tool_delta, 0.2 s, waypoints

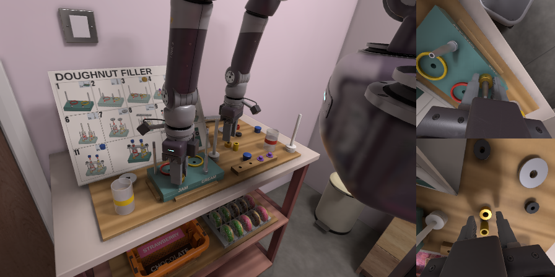R 106 380 713, -1 100 0, 48 1 87, 40. L -52 370 451, 0 100 0, -28 0 -96, 26. Base. Camera 438, 3 49 87, 100 -7 0

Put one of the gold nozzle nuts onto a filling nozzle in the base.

R500500500 L501500502500500549474 B500500500
